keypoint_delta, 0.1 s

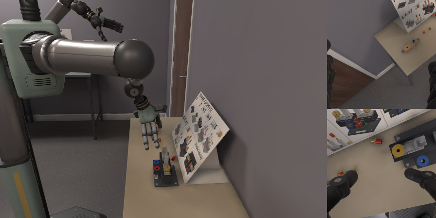R -8 486 830, 42 90 12, -18 21 -96, 62, tips 0 -41 141, 23 102 130, 0 38 141, -23 103 129. L -297 130 1352, 80 56 -20, -47 38 -80, 126, tips 0 76 145, 23 -74 147, 0 -74 147, -23 -74 147. Camera 657, 1 41 91, 100 -3 0

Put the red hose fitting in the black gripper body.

R510508504520490478494500530t500511488i500502499m500490490r500500500 L500500500
